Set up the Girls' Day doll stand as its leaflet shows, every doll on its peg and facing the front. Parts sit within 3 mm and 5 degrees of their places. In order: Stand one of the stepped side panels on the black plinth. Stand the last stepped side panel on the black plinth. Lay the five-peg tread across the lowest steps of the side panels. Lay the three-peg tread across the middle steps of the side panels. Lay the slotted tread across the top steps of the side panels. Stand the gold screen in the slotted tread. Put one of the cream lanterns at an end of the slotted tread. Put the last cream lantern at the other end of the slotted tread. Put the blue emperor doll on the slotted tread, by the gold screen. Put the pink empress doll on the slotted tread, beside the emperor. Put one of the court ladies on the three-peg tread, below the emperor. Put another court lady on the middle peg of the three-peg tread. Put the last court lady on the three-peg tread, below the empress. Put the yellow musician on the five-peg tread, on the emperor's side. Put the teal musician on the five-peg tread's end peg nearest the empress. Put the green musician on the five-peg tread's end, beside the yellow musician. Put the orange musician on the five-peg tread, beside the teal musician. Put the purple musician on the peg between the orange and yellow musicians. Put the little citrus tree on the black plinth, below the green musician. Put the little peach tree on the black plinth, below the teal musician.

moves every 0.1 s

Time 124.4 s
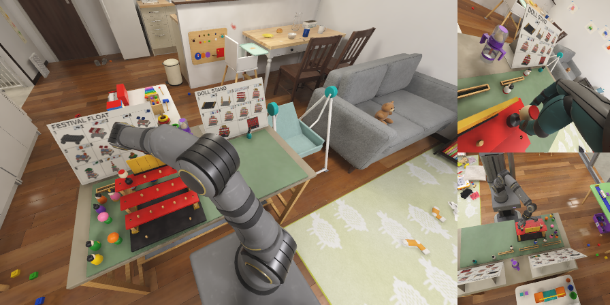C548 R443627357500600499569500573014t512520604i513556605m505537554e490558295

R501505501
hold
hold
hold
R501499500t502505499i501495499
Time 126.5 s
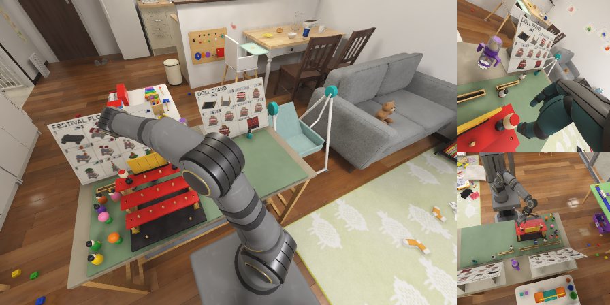C548 R443614357500600499569500572022t513516604i513563605m505537562e491556293

B500526500
B500535500
B500544499
B500552499
B500558500
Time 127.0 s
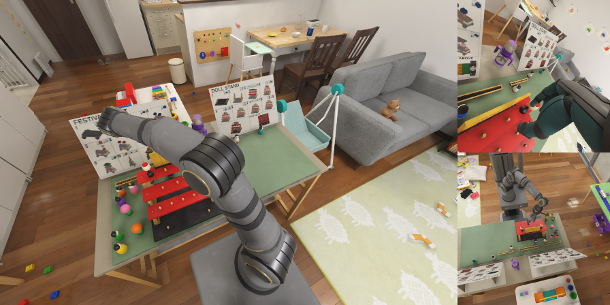C549 R444615356500600499567500574022t513516604i513563605m505537562e493558293

B500563500
B500566499
B500568499
B500568499
B500566499
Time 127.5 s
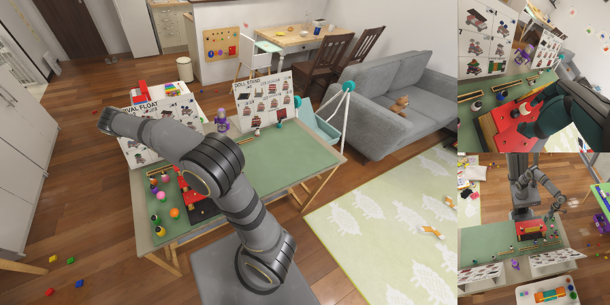C549 R438616356500600499569500573022t513516604i513563605m505537562e490558293

B500563500
B500558500
B500552500
B500544499
B500535499
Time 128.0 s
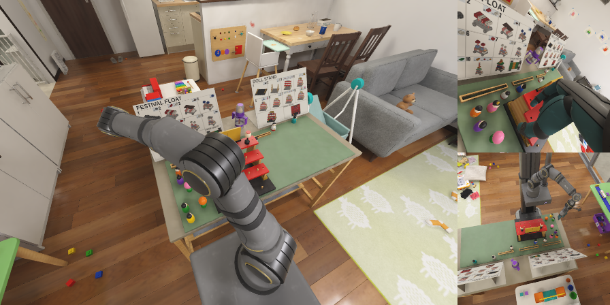C548 R443615360501600499568500574022t513516604i513563605m505537562e494557297

B500525500
B500515500
hold
hold
hold
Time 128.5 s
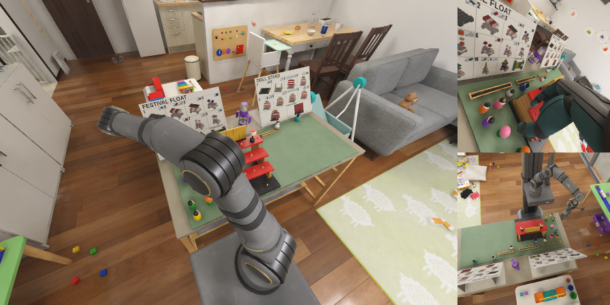C548 R447617357500600499568500573022t513516604i513563605m505537562e496559293

hold
R501497502t500499500i500501500
R505495505
R511496510499501499500
R516500515498501498500
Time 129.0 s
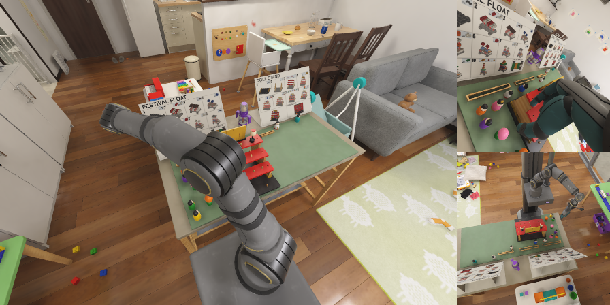C548 R449616359501600499568500573023t513515604i513564605m505537562e497559293

R524507524497501497500
R531513531497501497500
R537519537497501497500
R539523539497501496500
R540526540496501496500
